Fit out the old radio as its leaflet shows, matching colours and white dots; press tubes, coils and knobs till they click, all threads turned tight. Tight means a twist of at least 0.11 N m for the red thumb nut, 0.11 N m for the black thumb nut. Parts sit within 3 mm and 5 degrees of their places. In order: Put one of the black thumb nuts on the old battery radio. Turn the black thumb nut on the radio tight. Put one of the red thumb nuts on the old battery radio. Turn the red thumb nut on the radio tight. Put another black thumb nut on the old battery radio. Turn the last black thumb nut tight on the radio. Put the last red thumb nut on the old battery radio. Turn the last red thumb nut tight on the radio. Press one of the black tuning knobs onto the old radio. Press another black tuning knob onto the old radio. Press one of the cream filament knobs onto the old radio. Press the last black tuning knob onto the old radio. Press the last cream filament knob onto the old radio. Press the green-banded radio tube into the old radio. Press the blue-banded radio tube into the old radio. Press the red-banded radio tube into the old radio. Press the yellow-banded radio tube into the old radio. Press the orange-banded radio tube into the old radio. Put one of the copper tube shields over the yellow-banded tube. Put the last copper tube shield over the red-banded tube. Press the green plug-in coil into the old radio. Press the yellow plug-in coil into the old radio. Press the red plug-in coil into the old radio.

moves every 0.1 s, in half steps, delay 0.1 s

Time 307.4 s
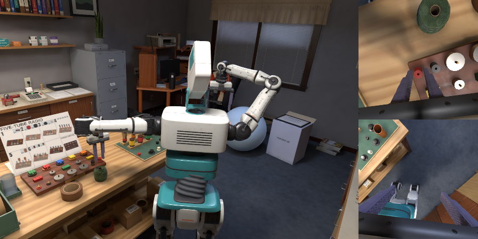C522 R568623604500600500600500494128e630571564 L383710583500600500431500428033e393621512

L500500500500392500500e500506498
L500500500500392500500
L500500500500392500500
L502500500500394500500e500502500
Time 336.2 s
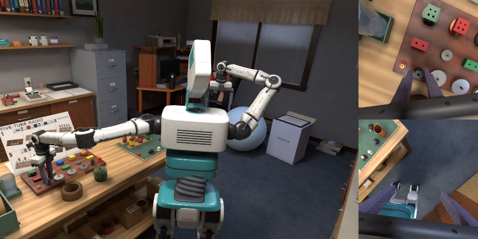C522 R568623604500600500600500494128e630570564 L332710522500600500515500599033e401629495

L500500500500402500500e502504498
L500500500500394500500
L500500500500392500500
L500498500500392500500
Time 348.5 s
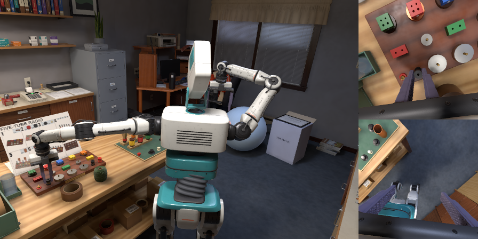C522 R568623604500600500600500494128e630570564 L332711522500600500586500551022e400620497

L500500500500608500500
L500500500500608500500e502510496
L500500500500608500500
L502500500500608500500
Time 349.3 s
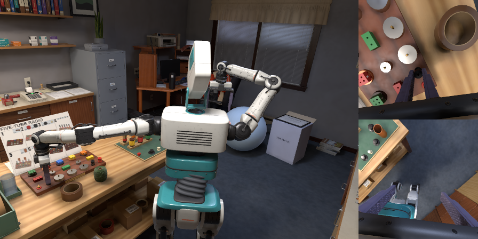C522 R568623604500600500600500494128e630571564 L332711522500600500544500410022e400624496

L502500500500608500500
L502500500500606500500
L502500500500606500500e504510498
L502500500500608500500
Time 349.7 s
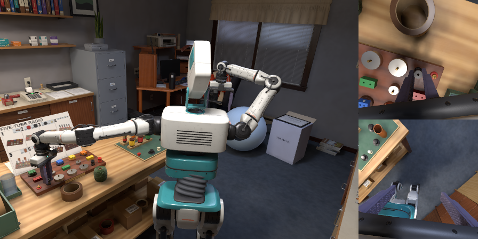C522 R568623604500600500600500494128e630570564 L332711522500600500464500407022e400625496

L502500498500608500500
L502498498500608500500e498504500
L502498498498608500500
L502498498498608500500e502508498
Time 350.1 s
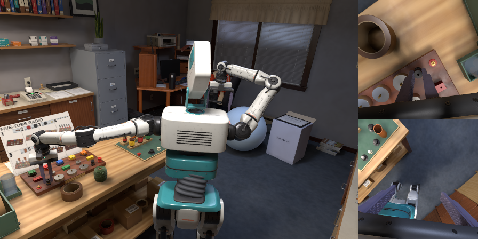C522 R568623604500600500600500494128e630571564 L332711522500600500407500463022e401627495

L502498498500608500500
L502498498500606500500
L502498498500606500500
L500498498498608500500e500508500
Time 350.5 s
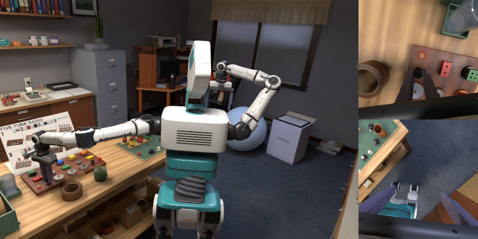C522 R568623604500600500600500494128e630571564 L332711522500600500410499543022e401628495

L500498498498608500500
L500498498500608500500
L500498498500608500500
L500498498498606500500
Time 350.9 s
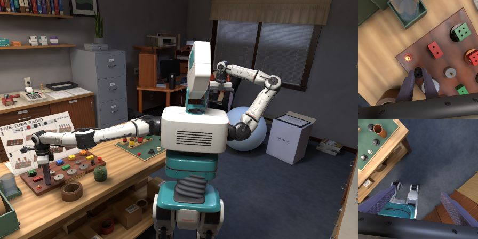C522 R568623604500600500600500494128e630571564 L332711522500600500470499595022e401629495

L500498498498582500500e498506502
L500498500500540500500
hold
hold
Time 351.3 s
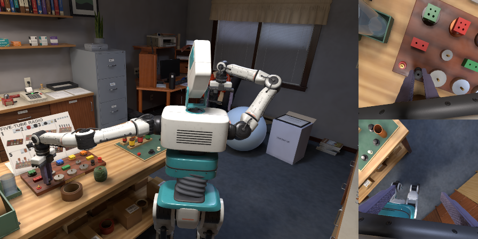C522 R568623604500600500600500494128e630570564 L332711522500600500518500598022e401629495

hold
hold
hold
hold
L500496500
hold
hold
L500496500500500500510
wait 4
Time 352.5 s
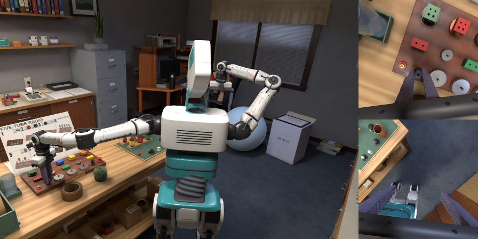C522 R568623604500600500600500494128e630570564 L332711522500600500517500598022e401629495

hold
L500502500500476500500
L500502500500432500500
L500500500500402500500
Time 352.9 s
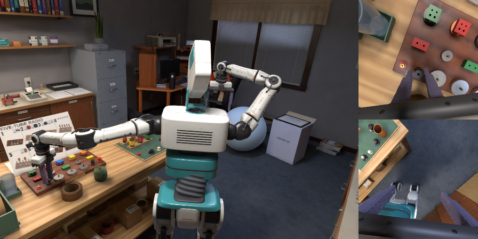C522 R568623604500600500600500494128e630570564 L332710522500600500510500599032e401629495

L500500502500394500500e500502500
L500500500500392500500
L500500500500392500500
L500498500500392500500
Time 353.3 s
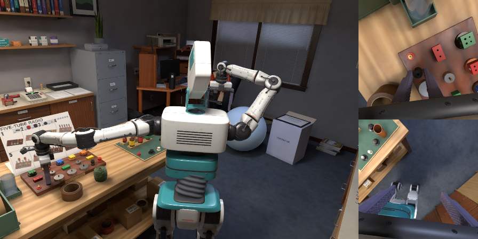C522 R568623604500600500600500494128e630571564 L332711522500600500437500578032e401629495

L500500500500392500500e502500500
L500500498500394500500
L500500500502394500500
L500500500500392500500e500500500
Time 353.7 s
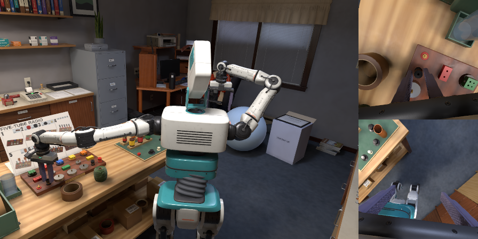C522 R568623604500600500600500494128e630570564 L332710522500600500400500507032e401628495

L500500500500392500500
L500500500500392500500
L500500500500392500500
L500500500500394500500e500496498
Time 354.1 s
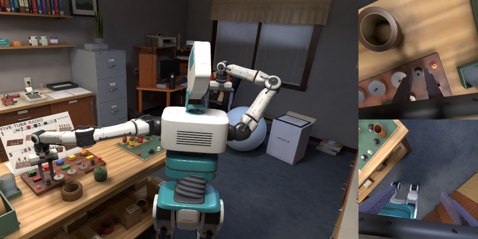C522 R568623604500600500600500494128e630571564 L332710522500600500427500431032e401627496

L500500500500394500500
L500500500500392500500
L500500500500392500500e502496498
L500500502500392500500
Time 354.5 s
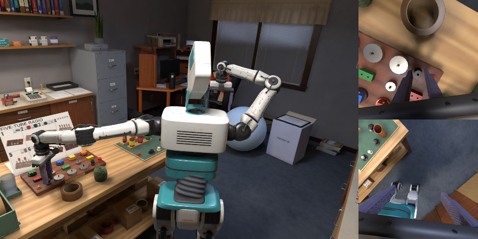C522 R568623604500600500600500494128e630571564 L332711522500600500501500400032e400625496

L500500500500392500500
L500500500498394500500e498496502
L500500500498394500500
L500500502500392500500
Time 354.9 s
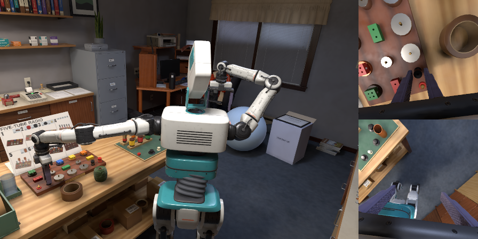C522 R568623604500600500600500494128e630570564 L332710522500600500574500432032e400624496

L500500500500392500500
L500500500500392500500e500494502
L500500500500392500500
L500500500500394500500
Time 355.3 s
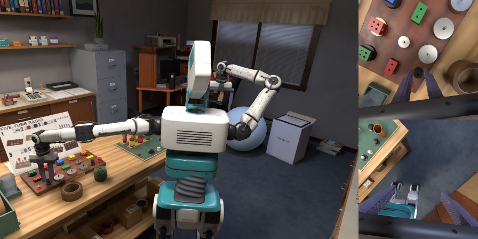C522 R568623604500600500600500494128e630571564 L332711522500600500600500508032e400622497

L500500500500394500500e498490504
L500500500500416500500
L500500500500460500500
hold
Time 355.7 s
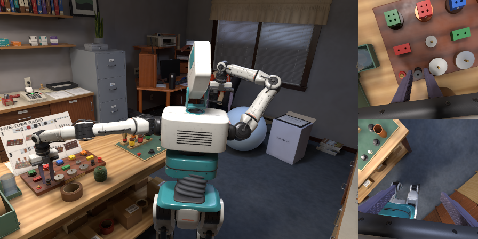C522 R568623604500600500600500494128e630570564 L332711522500600500567500574032e400620498

hold
hold
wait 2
L500502498
hold
